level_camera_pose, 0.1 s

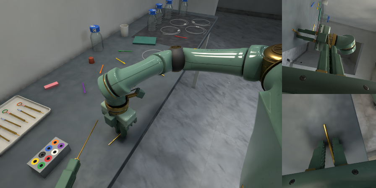R -69 504 382, 1 100 2, 77 1 -63, 16. L -153 388 198, 15 1 99, 0 -100 1, 2. Camera 517, 0 66 75, 100 0 0
R483626346501600502577501437016 L462597299515501599500400501002

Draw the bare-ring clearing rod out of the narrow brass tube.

R483626346501600502577500437016 L462597300515501599500400501000
